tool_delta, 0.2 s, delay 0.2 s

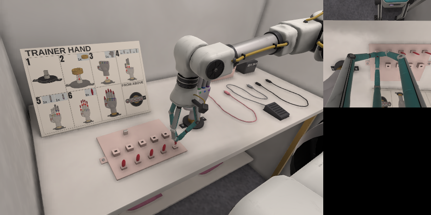R 94 467 513, 0 100 0, -100 0 -3, 0, tips 0 -5 198, 5 3 199, -6 4 199. Camera 525, 5 56 82, 100 -8 0

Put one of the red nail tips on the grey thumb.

R453480417500500499515t500514494i481490491m520488490
